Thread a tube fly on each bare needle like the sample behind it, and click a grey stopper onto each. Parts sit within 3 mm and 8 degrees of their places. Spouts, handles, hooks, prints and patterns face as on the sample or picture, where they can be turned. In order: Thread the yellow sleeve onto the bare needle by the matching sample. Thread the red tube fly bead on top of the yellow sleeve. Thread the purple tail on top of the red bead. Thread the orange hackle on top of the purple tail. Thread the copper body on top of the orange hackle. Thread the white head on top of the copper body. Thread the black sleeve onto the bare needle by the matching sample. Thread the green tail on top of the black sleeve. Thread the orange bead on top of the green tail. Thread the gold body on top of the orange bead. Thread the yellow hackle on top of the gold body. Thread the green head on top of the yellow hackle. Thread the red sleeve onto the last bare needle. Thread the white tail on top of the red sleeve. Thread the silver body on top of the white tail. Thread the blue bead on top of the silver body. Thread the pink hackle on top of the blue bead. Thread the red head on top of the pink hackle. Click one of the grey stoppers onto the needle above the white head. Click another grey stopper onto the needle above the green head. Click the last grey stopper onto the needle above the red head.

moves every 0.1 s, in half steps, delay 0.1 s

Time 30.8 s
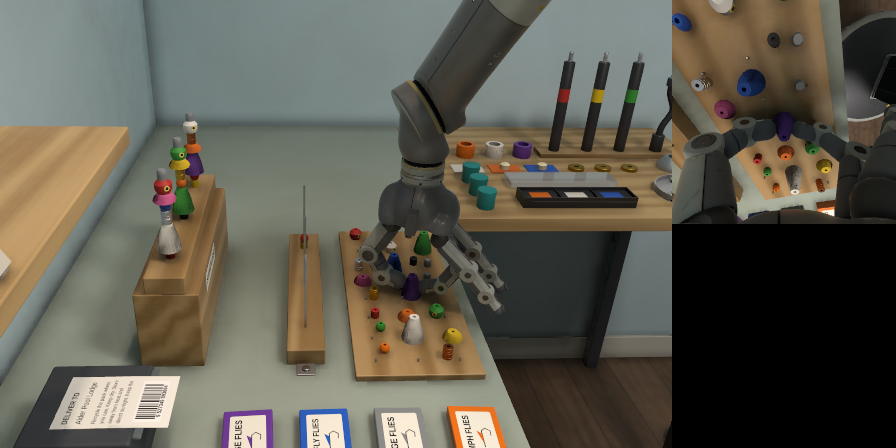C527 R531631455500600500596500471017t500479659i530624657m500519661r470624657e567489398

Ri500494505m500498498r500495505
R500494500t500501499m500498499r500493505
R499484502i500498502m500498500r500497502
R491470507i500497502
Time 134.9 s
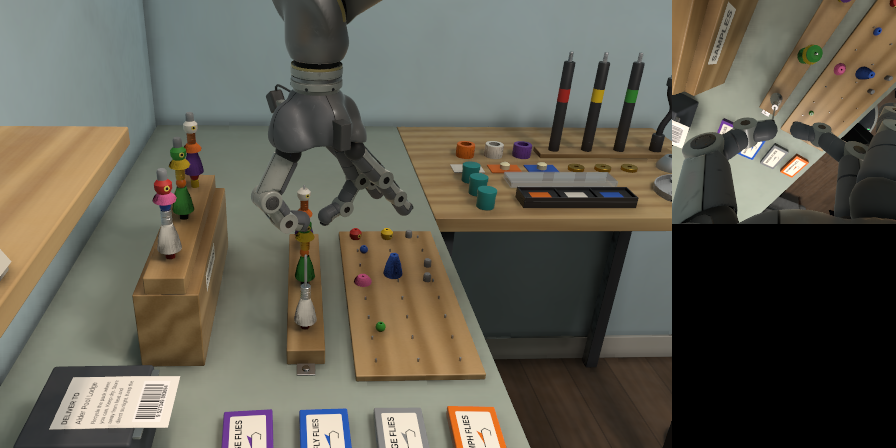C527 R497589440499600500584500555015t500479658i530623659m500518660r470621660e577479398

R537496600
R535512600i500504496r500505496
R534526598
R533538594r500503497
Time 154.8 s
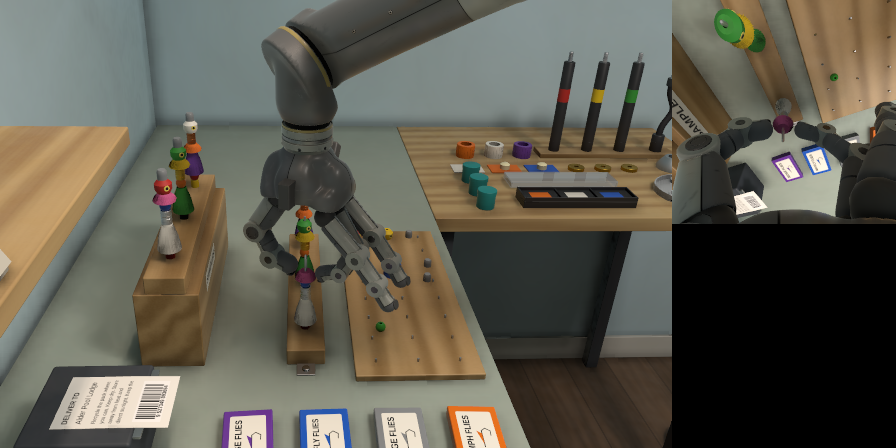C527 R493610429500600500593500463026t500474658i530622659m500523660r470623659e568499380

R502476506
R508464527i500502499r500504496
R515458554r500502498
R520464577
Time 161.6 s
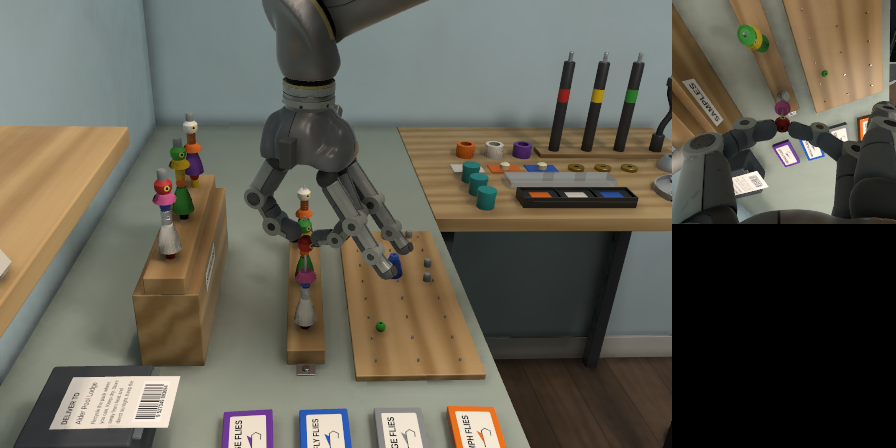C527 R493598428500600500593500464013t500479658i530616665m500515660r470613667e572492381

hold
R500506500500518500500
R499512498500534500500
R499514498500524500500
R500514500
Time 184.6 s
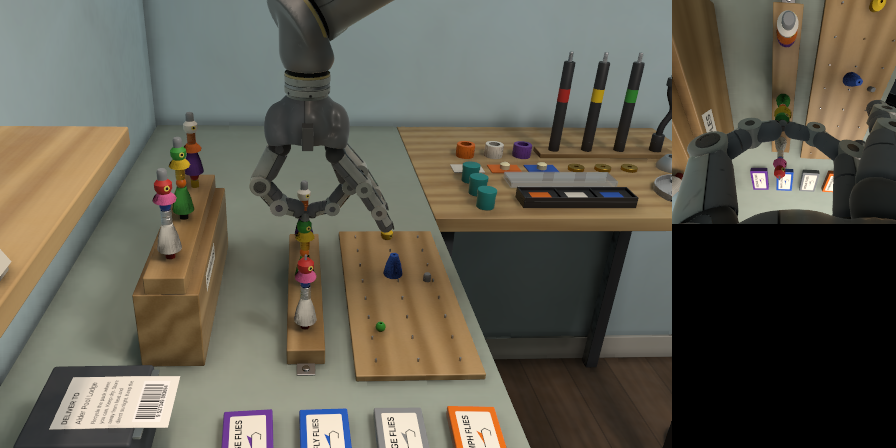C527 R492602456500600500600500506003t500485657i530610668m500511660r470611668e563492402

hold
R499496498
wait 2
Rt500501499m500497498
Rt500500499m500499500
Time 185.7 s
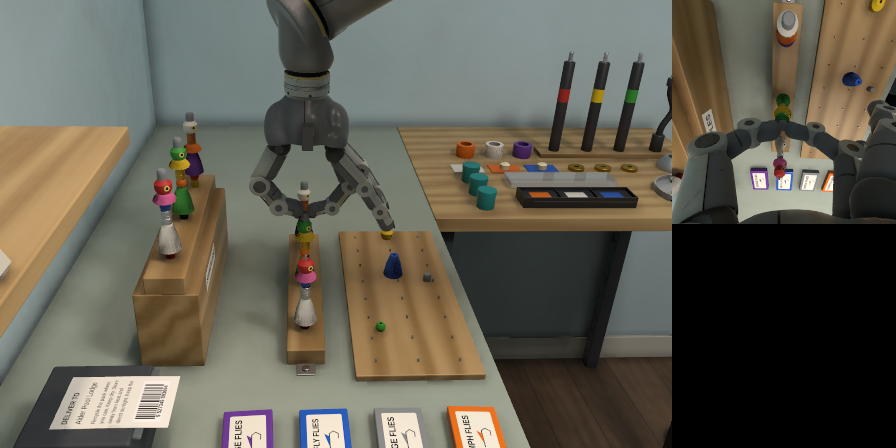C527 R492603456500600500600500506004t500484657i530611667m500511659r470612667e563492402

Rt500486502i500510492m500516501r500510492
Rt500487502i500509493m500506500r500509493
Rt500491501m500499500r500507495
Rt500501500i500504497
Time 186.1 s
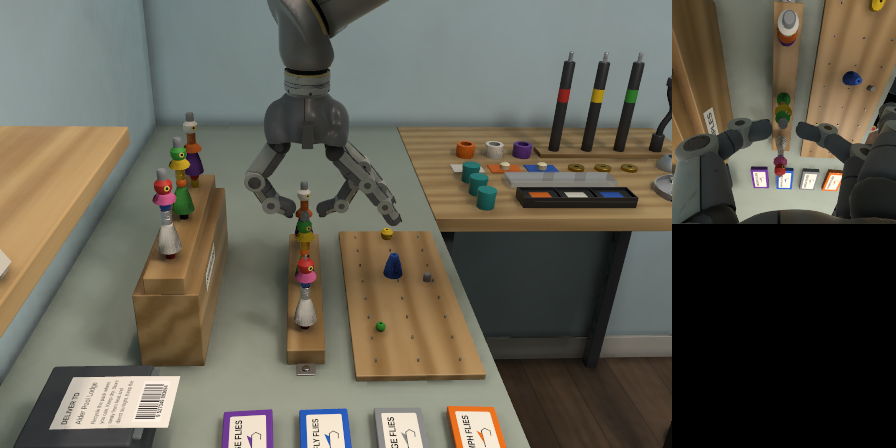C527 R491602456500600500600500506030t500471658i530622659m500524660r470623659e564492402

Rt500505500i500502498
Ri500501499
hold
hold
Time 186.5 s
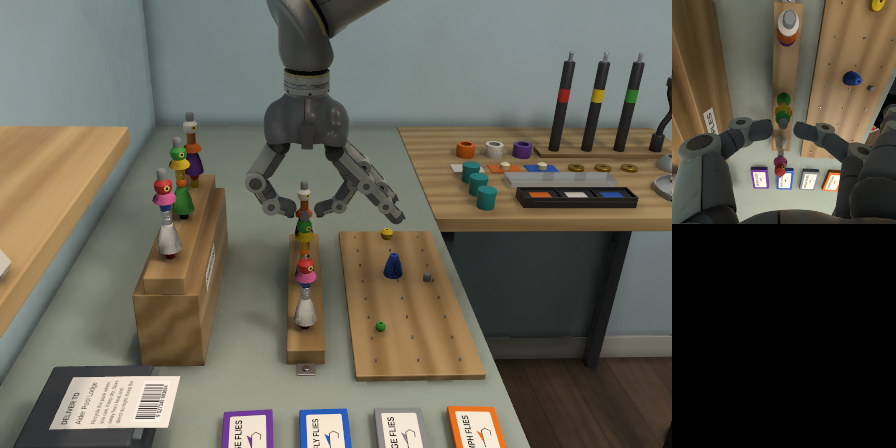C527 R491602456500600500600500506023t500476658i530624657m500522660r470624657e564492402

R502490501
R505478503
R520476505
R540482507
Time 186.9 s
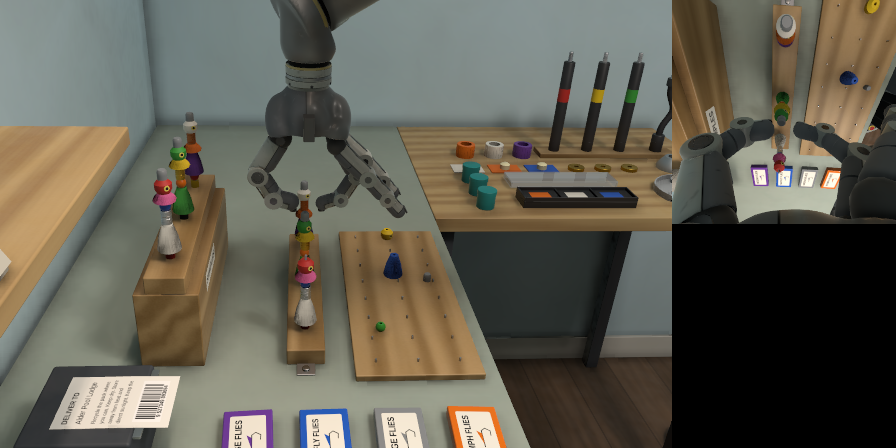C527 R494598457500600500600500506022t500476658i530624657m500522660r470624657e566489402

R562500513
R580520517
R587534519499496498500
R586540517499490498500
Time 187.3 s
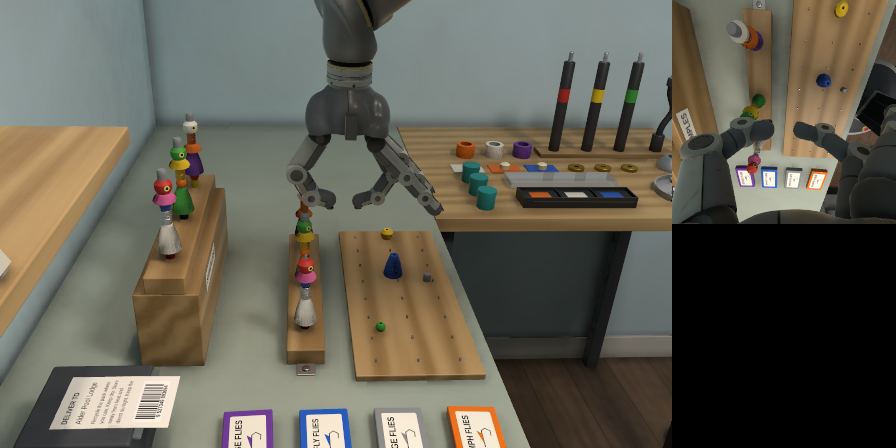C527 R512603461500600500600500508022t500476658i530624657m500522660r470624657e573482402

R582544516500484500500
R580546517500480500500
R578548517499478498500
R571550515501478498500
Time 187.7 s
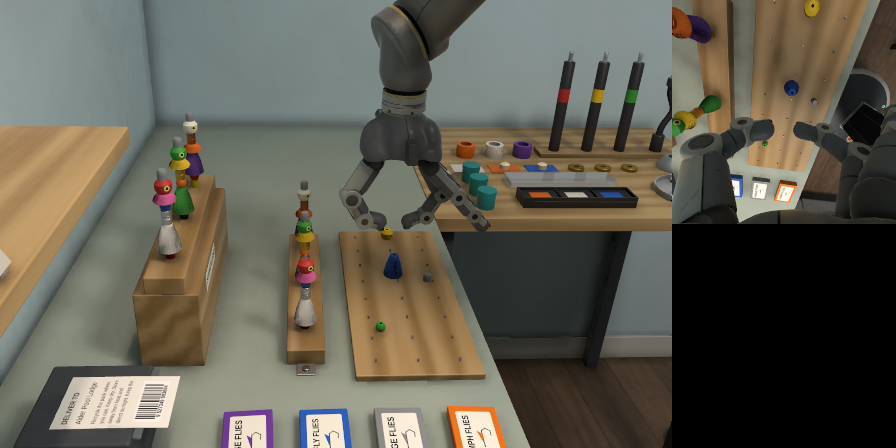C527 R530614464500600499597500524022t500476658i530624657m500522660r470624657e576478407

R560546512502482499500
R546540510500490500500
R529530506500496500500
R513520502
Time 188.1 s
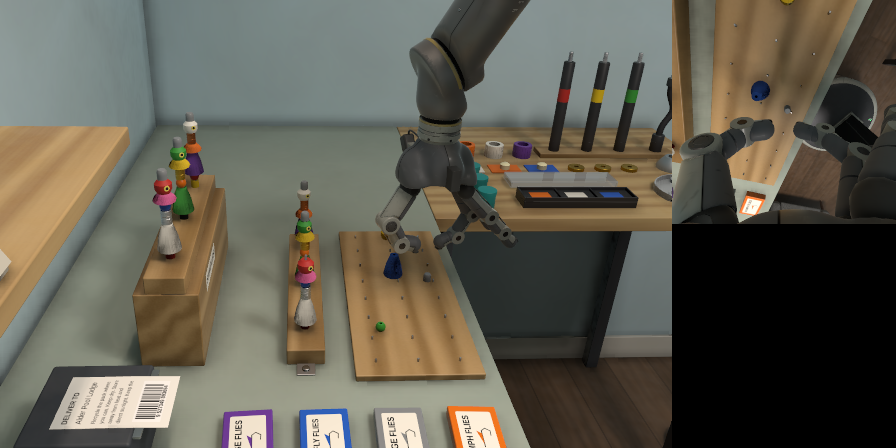C527 R538621466499600500595501531022t500476658i530624657m500522660r470624657e575477412

R504510501
hold
R500500500
hold
R500502500t500502500m500499500
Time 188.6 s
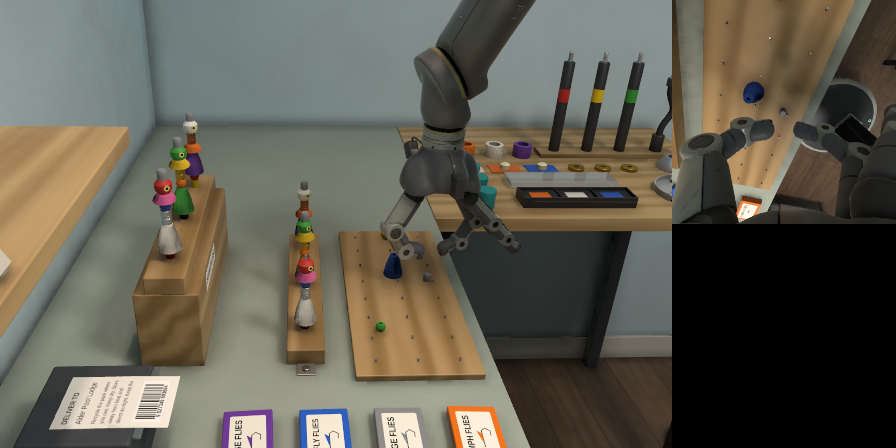C527 R539622466499600500595501531022t500476658i530624657m500522660r470624657e575478413

R500510500t500502499i500499501m500495498r500499501
R499520498t500501500i500501500m500499500r500500499
R498528499t500503498i500498502m500493497r500499501
R500532500t500501500i500500499m500501501r500501499
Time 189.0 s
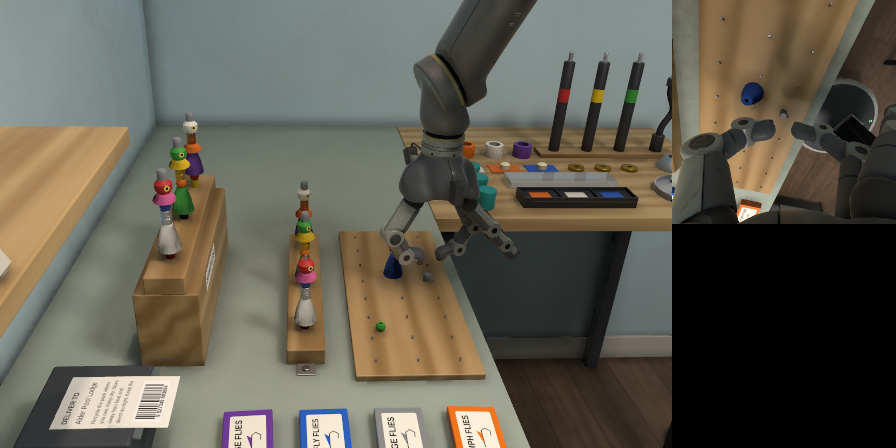C527 R539627466500600500595500531018t500477658i530625657m500519659r470623658e572480414

R501530502t500500501
R500524500t500499501i500503497
R500514500r500501499
R500508500
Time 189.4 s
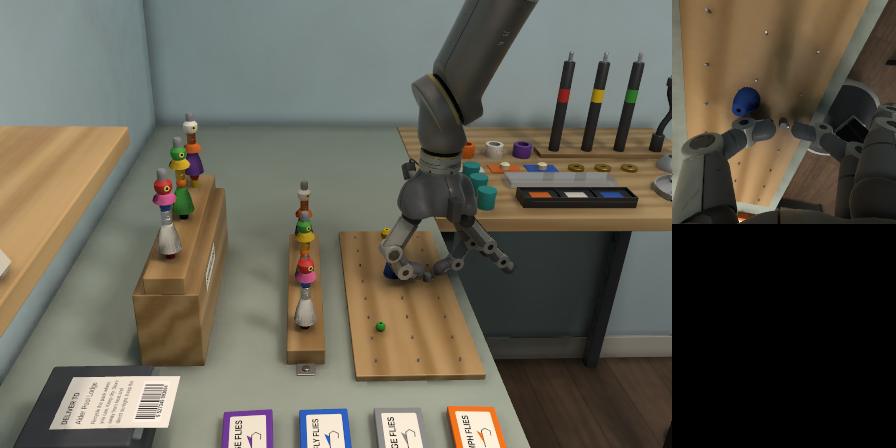C527 R539632466500600500595500531019t500478658i530621660m500520660r470623659e569483415

hold
Ri500505496
hold
Ri500503497
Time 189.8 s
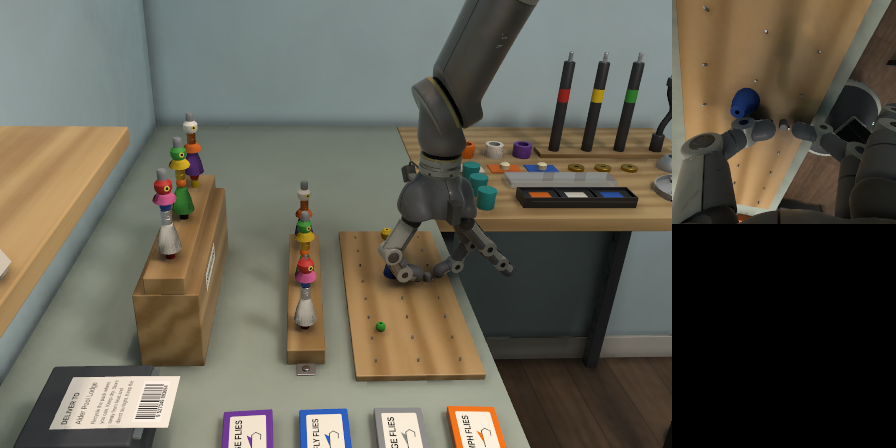C527 R539632466499600500595500531019t500478658i530624657m500520660r470623659e568483416

Rt500505500m500496500r500502498
Rm500495500
Rt500505500m500495500
Rt500504500m500495500
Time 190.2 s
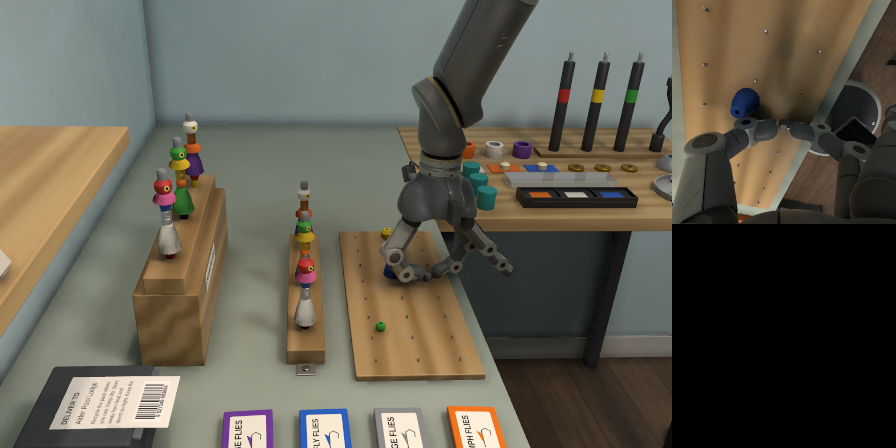C527 R539632466499600500595500531010t500482658i530625657m500515660r470622659e568483416

Rt500504500m500495500
Rm500495500
Rt500501500m500498500
Rt500502498i500497502m500495497r500501499
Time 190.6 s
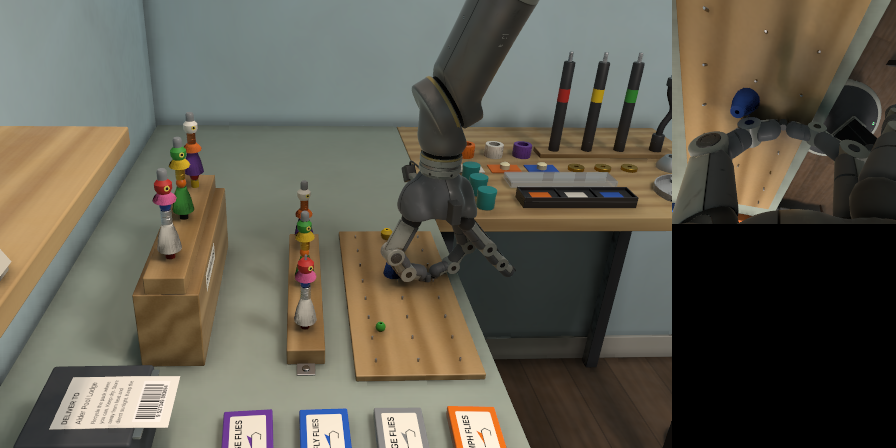C527 R539632466499600500595501531005t500484659i530625657m500512661r470622659e568483416

R500498500i500495505r500499500
R500492500t500503498i500494505m500494497r500499501
R499484498t500504498i500494505r500499501
R488468489i500497503m500494497
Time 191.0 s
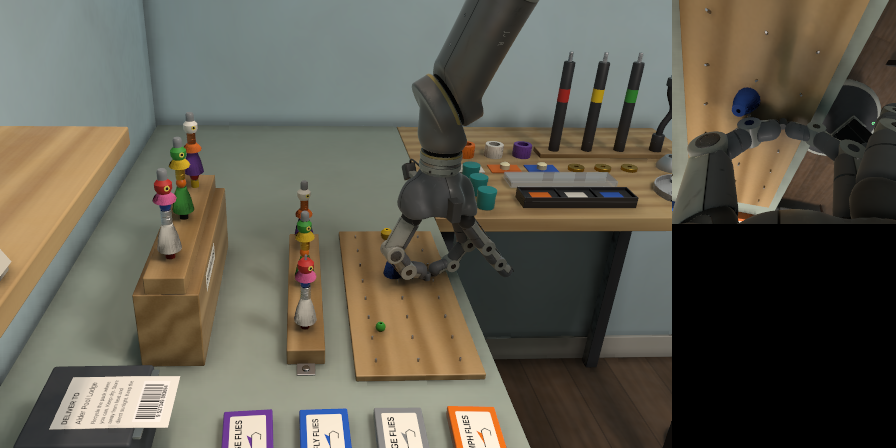C527 R538630466499600500595501531004t500484658i530615665m500512660r470619662e570482415

R473454477t500505497i500501499m500493496r500499500
R452446462i500503497m500492496r500498501
R435444448
R427446440t500506496i500502499m500490495r500494505
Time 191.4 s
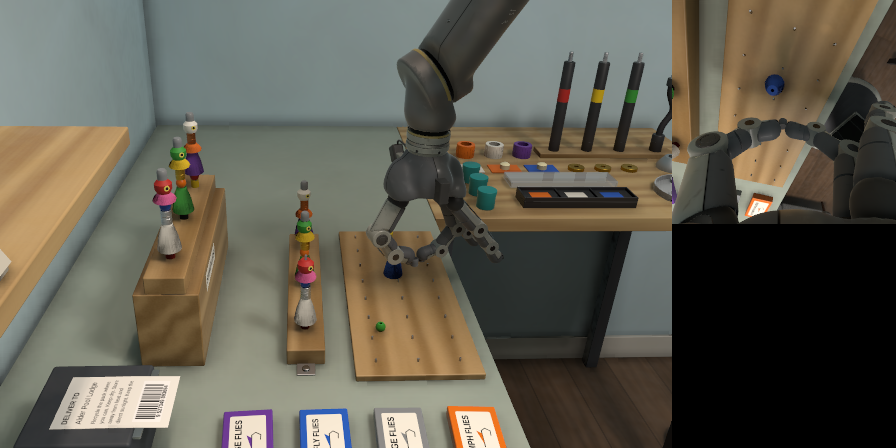C527 R527617456499600500595501531004t500484658i530612667m500511660r470617663e575479406

R424450439t500507496i500503498r500492506
R424452439i500503498m500489494
R422454437t500508496m500488494r500498501
R421456435t500508495i500499501m500487493r500498501
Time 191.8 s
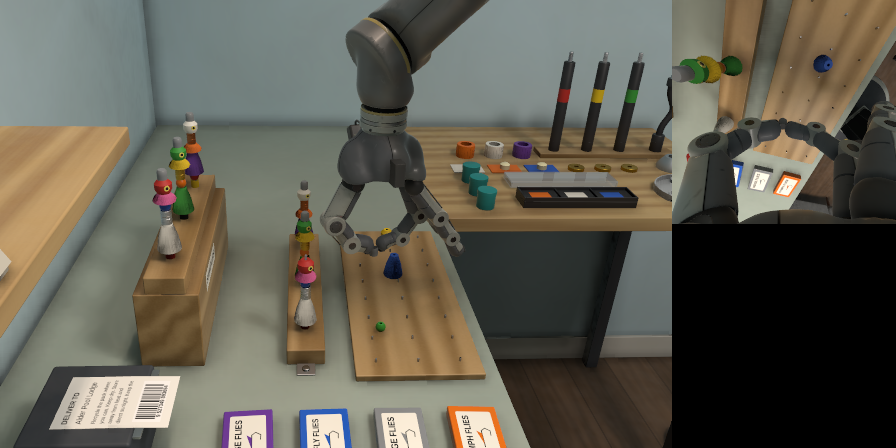C527 R512608444500600500595500531004t500484658i530615665m500511660r470610669e577480397

R424460439t500509495i500498501r500497501
R432464445t500510494i500498502m500486491r500495503
R443470452i500498501m500485491r500495503
R460480468m500484491r500494503
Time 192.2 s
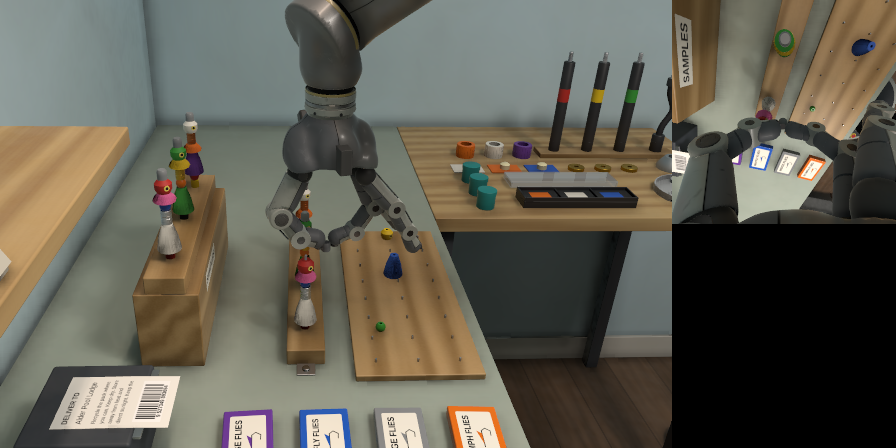C527 R496600431500600500595500531004t500484658i530612668m500511660r470606670e575484391

R476488482t500511493i500499500m500483490r500494503
R490494493i500495503
Rt500512493i500493505m500482489r500496502
Ri500492505m500481488
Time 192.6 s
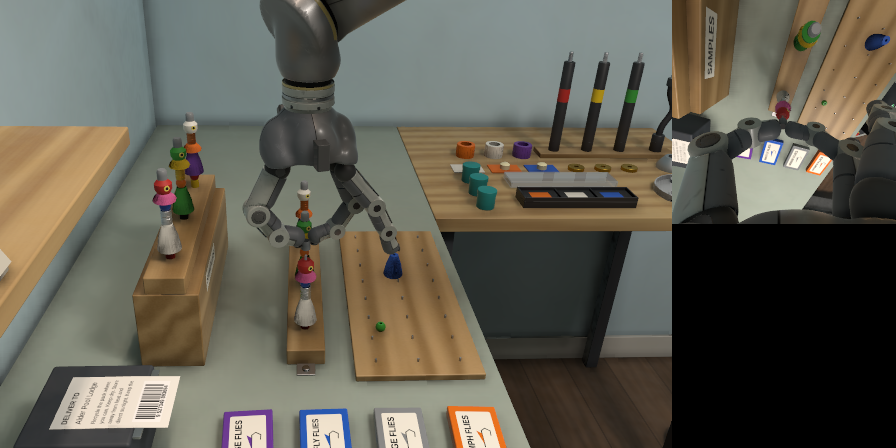C527 R493598429500600500595500531004t500484659i530607671m500511660r470600674e574485391

Rt500513492r500496502
Ri500498501m500480487
R500506500t500514491i500499500r500500501
R500510500m500479486r500502499
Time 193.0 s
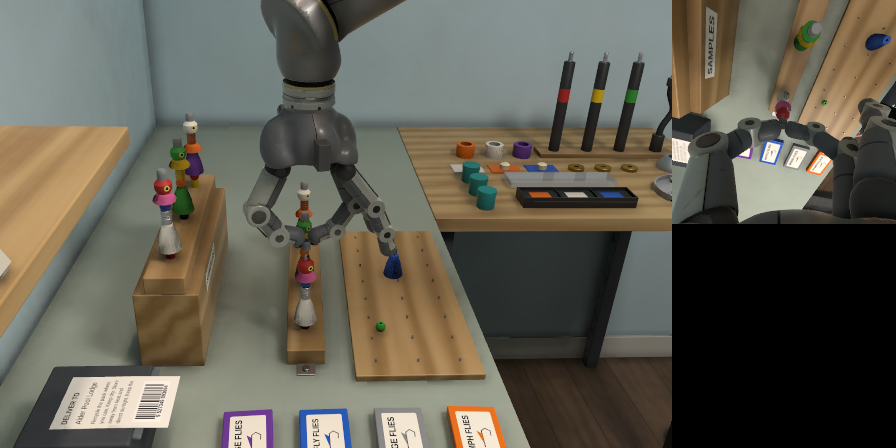C527 R493599428500600500595500531004t500484659i530602673m500511660r470598675e574485391

R502512499m500478486
R502512499t500515490i500498501m500478485
R500512500
R500510500t500516490i500497501m500476484
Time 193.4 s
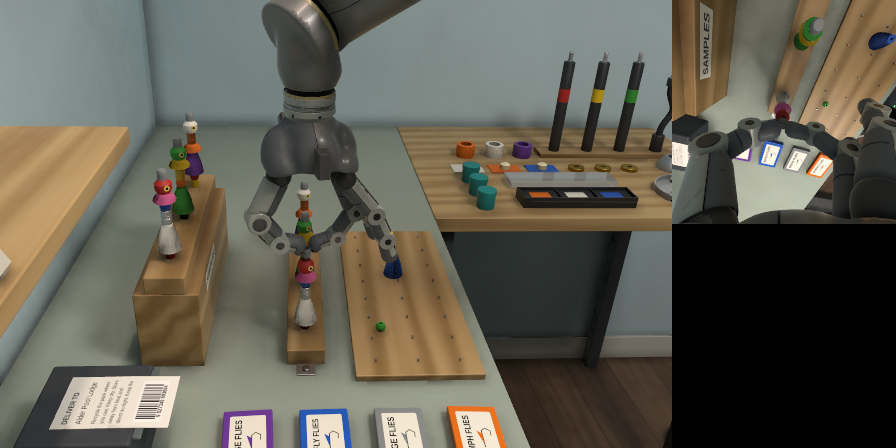C527 R493601429499600500595500531004t500484659i530601673m500511660r470599674e573486391

R499512498
R499516498t500517489i500498501m500475482r500499501
R501526498
R502534499i500498501m500474482r500497501
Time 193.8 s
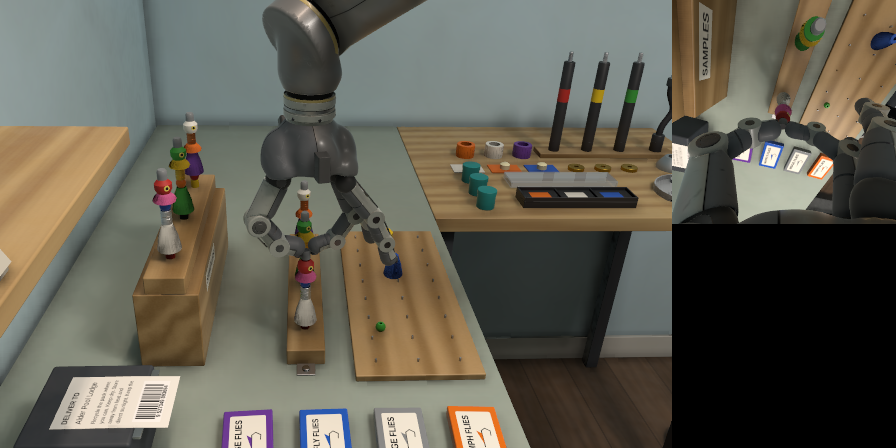C527 R493602429499600500595501531004t500484658i530599674m500512659r470599674e572487391

R502542499
R502548499t500518489i500497501m500473483r500497501
R502552499
R504554499t500518491i500498501m500472486
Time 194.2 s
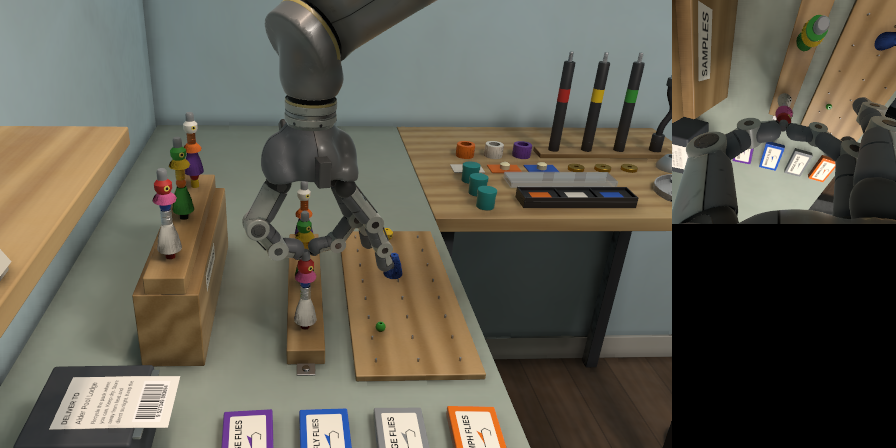C527 R493603429497600500595502531005t500485654i530595676m500513655r470596676e572487391

R504552499
Rt500516495m500472488r500499501
Rt500514497m500474491
R504548499t500512498i500502499m500477493r500501499
R504546499t500510500i500504498m500481496r500504498
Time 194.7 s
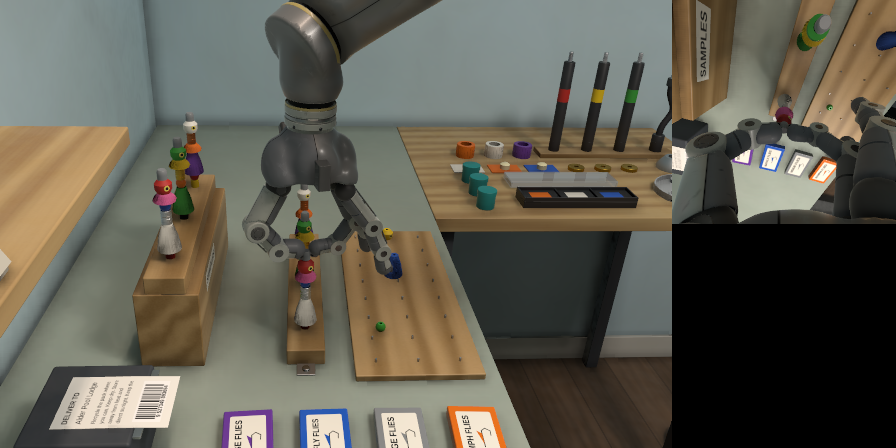C527 R493604429498600500595502531005t500485653i530595676m500513655r470595676e571488390

R504542499t500508501i500505497m500484498r500505497
R504534499t500506502i500506497m500487500r500506497
R504524499t500503503i500507497m500491502r500506497
R504516499i500509496m500493502r500508496
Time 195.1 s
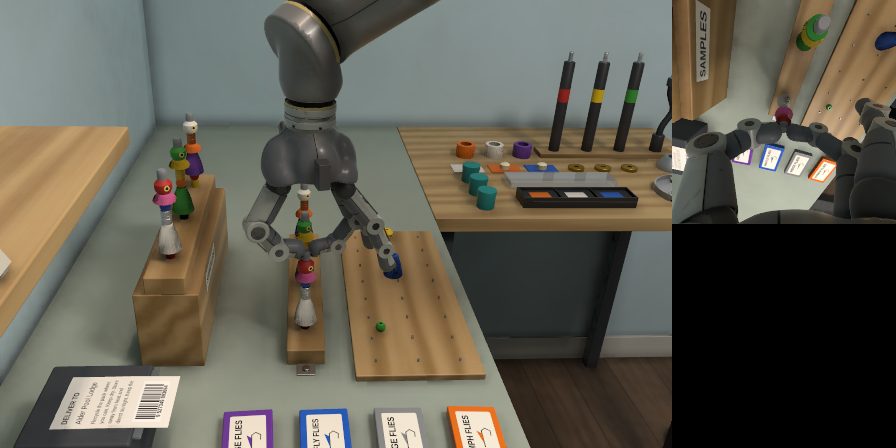C527 R493603429498600500595501531004t500485654i530603672m500512656r470602672e572488390

R502508499t500503503i500508495r500509495
R501502498t500503502i500506496r500508496
R501500498i500504497r500505497
R501498498i500503498m500494499
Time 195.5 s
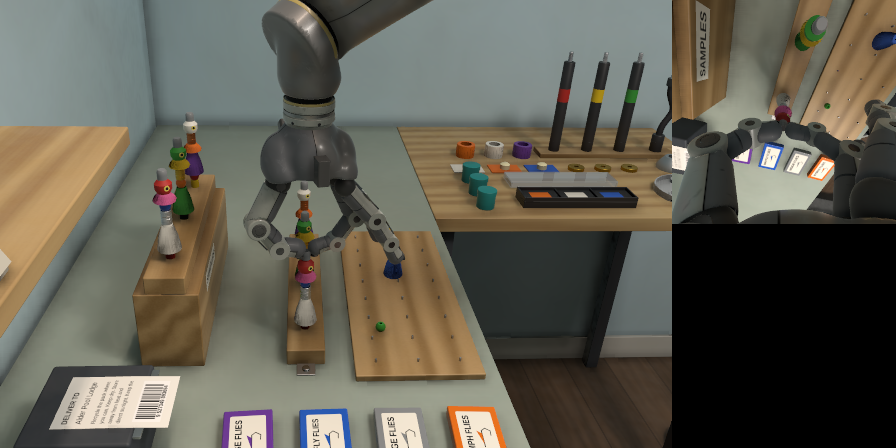C527 R493603429499600500595501531003t500485657i530610668m500511659r470611668e572487391

R501496498
R501496498t500503499
hold
hold
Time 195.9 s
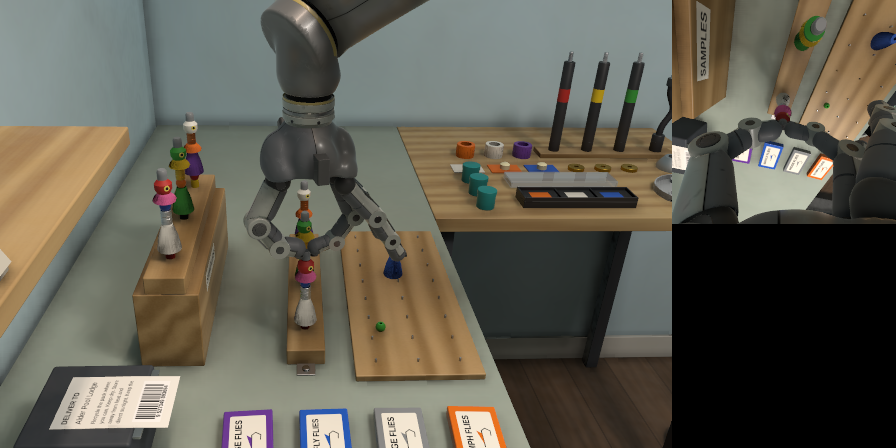C527 R493602429500600500595500531003t500485658i530611667m500511660r470611668e572487391

Rt500503499m500496498
Rt500501499m500499499
Rt500499500m500501500
Rt500497500m500502500
Rt500496500m500504500
Rt500495500m500506500
R499496498t500489501i500507495m500513501r500507495
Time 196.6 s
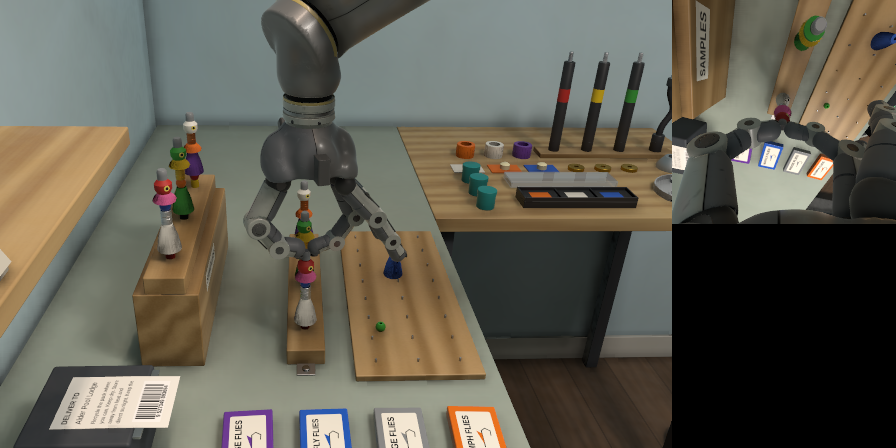C527 R493603429500600500595500531004t500484657i530611667m500511659r470611667e572487391

Rt500488501i500510493m500515501r500510493
Rt500486502i500511492m500517502r500511492
Rt500497501i500508494r500507494
Rt500502500i500504496m500501500r500504496
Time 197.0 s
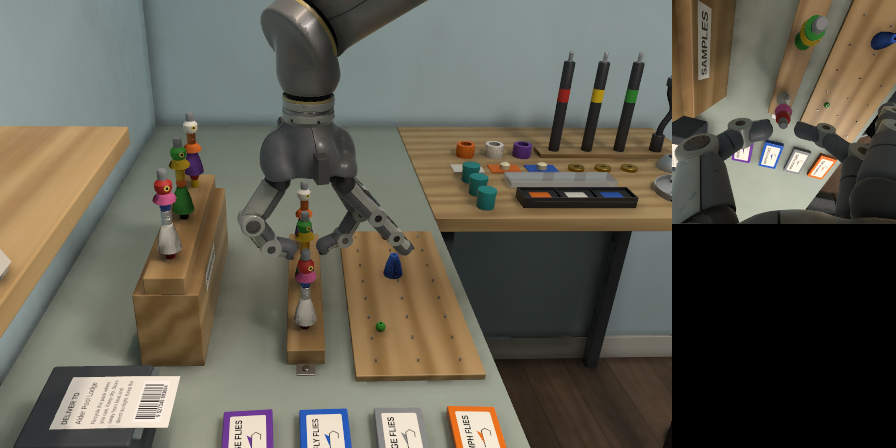C527 R493602428499600500595501531031t500473658i530623658m500527660r470622660e573487391

R500502500i500502498m500496500
Rr500505496
Ri500505496
hold
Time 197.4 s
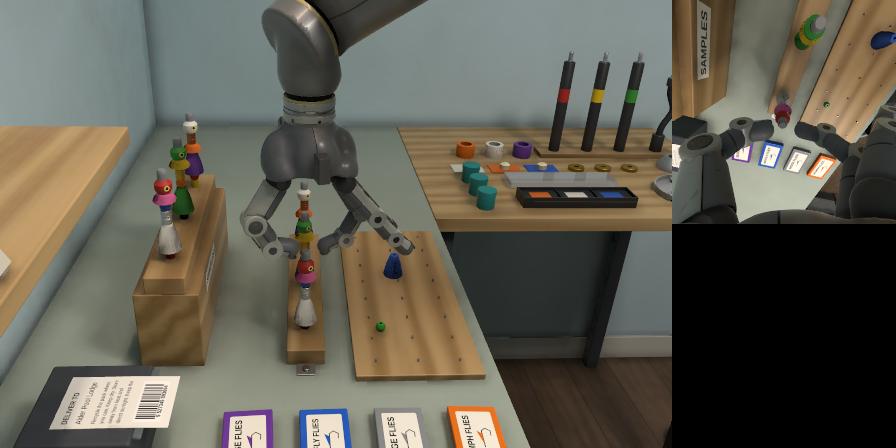C527 R493602428499600500595500531023t500476658i530622660m500522660r470623658e573487390

R500498500t500495501i500503497m500505500r500501498
R500488500t500487501m500513501
R500474500t500484508m500521514
R501464502500504500500t500476517m500520515
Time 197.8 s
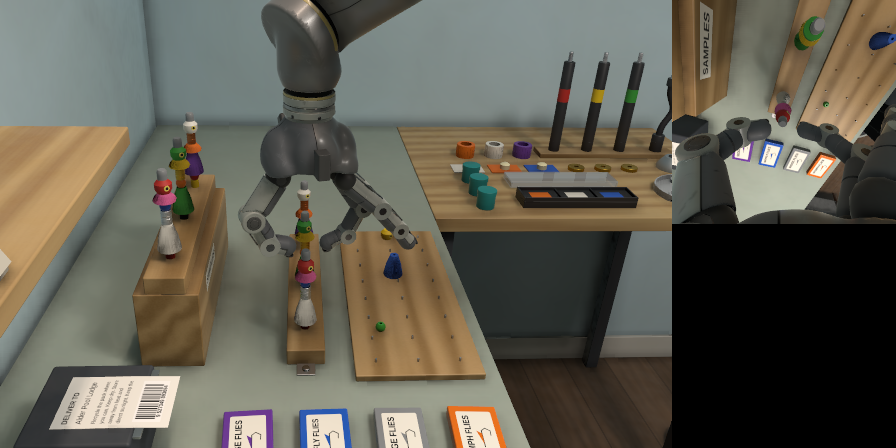C527 R493599428499600500595501531043t500467660i530625657m500533664r470624657e574485391

R503456503499512498500t500481516r500500501
R506448507498530499500m500509507
R512444511498548499500r500500501
R521450521494560500500
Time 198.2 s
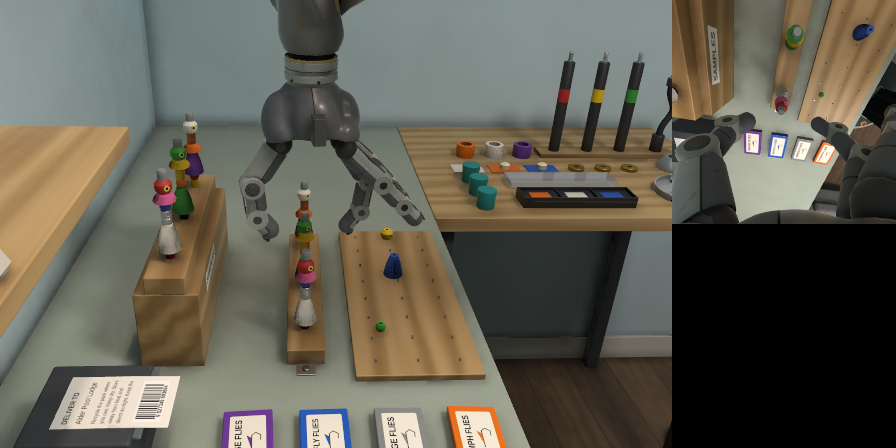C527 R495586430500600498600500503080t500447677i530625657m500550678r470625657e578482390

R527462530490566501500e513490496
R531474537486570502500t500501499e513490501
R534484538485570504500r500501499
R536488540482572509500
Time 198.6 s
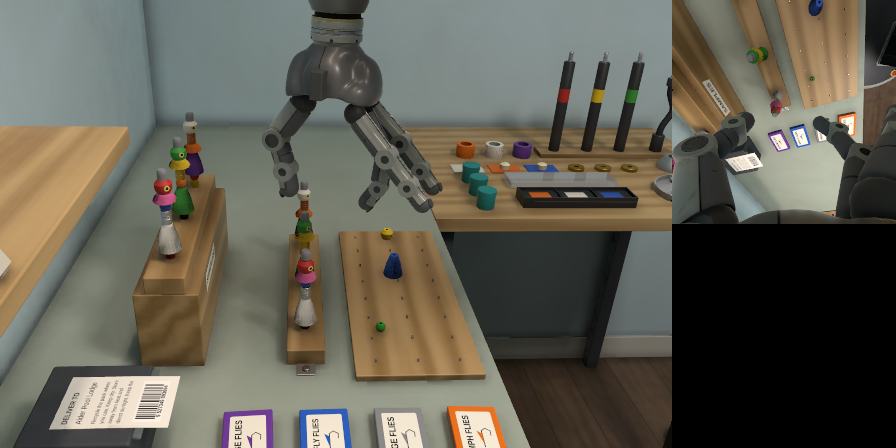C527 R501581437494599490590501456080t500448676i530625657m500551678r470624658e581479391

R536492540479572514500
R538494537478570519500
R540496538479570523500
R543498540483568528500
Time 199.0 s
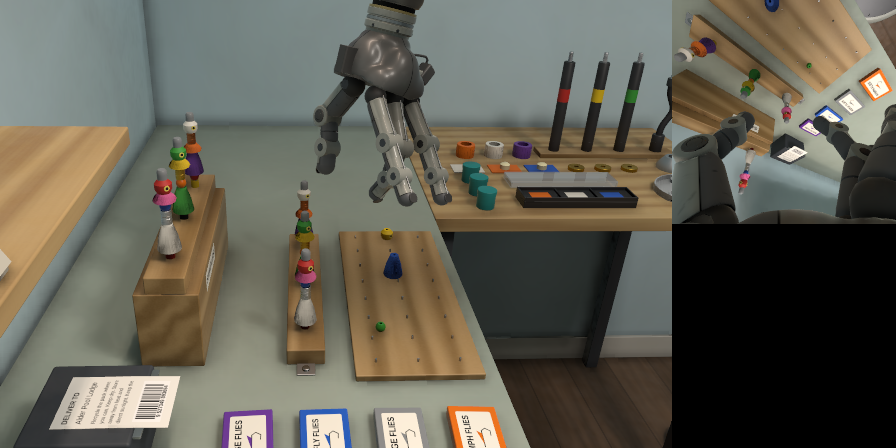C527 R510580447469593483547500412080t500448676i530625657m500550678r470623658e590473392

R543500540486564531500
R540500538492554529500
R537500533496542524500
R526500524499526517500
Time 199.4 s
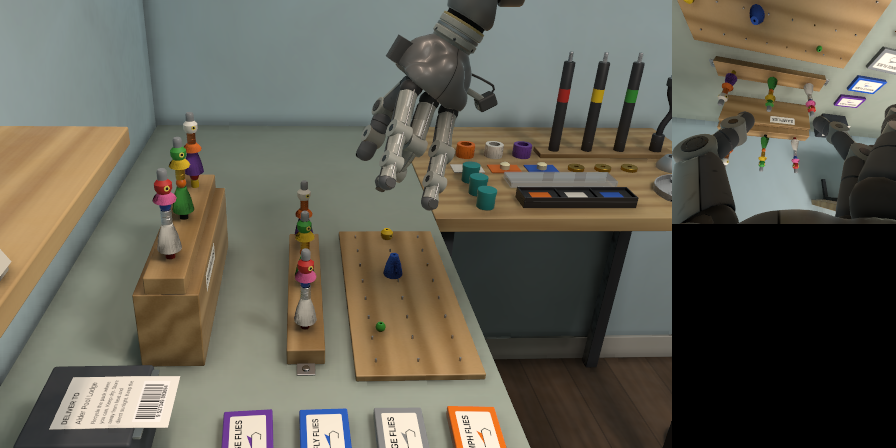C527 R518579455446584494510500400080t500448676i530625657m500550678r470623658e601468389

R517502516501514510500
R509502508
R501500502500502500500
R500500500
